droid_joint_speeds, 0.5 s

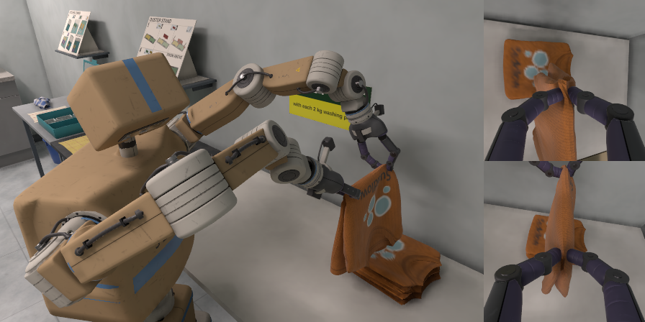R joints 129 8 -105 94 -40 -3 -140, 507 64 1129, 57 56 -60, 77 -62 15, 2, tips 0 -10 144, 0 9 144. L joints 129 -1 -126 39 -74 32 -82, 608 199 1133, 47 2 -88, 74 -56 38, 1, tips 0 10 145, 0 -7 144. Torso joints 452. Base. Camera 419 -692 1579, -18 88 -44, 98 17 -5

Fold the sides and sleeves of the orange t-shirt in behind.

[0.18, 0.29, 0.05, 0.40, -0.18, 0.16, 0.12, 1.00, 0.000, 0.000, 0.000, 0.000, 0.000, 0.000, 0.25, -0.28, -0.40, 0.23, 0.00, 0.65, 0.52, 1.00, 0.000, 0.000, 0.000, 0.000, 0.000, 0.000, -0.002, 0.000, 0.000, 0.000]
